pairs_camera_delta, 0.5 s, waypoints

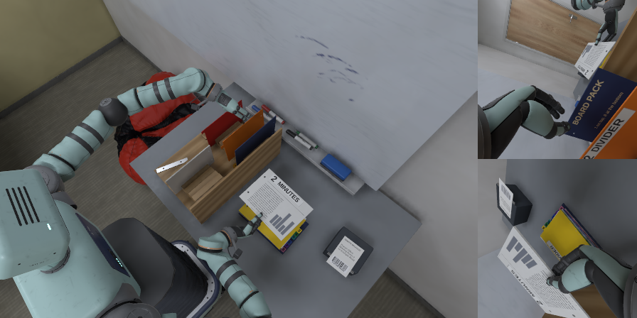R 73 193 972, 69 -73 6, 33 39 86, 0, tips 13 33 104, 17 43 105, 7 43 105. L 14 -152 1019, 58 33 75, -62 -41 66, 16, tips 13 -25 105, 18 -53 106, 4 -53 106. Base. Camera 1872, -8 -45 -89

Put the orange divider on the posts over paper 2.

R: position x=-1 y=+34 z=+52 rotation rx=-6.1 ry=-6.7 rz=+2.1 thumb thumb_x=+2 thumb_y=+29 thumb_z=-16 index index_x=+0 index_y=-17 index_z=-9 middle middle_x=-4 middle_y=-12 middle_z=-7 | L: position x=+2 y=+7 z=+31 rotation rx=+0.6 ry=+0.2 rz=+1.6 grip=+1 thumb thumb_x=+0 thumb_y=+0 thumb_z=+0 index index_x=+0 index_y=+0 index_z=+0 middle middle_x=+0 middle_y=+0 middle_z=+0 | base forward=+0 left=+0 turn_left=+0.0
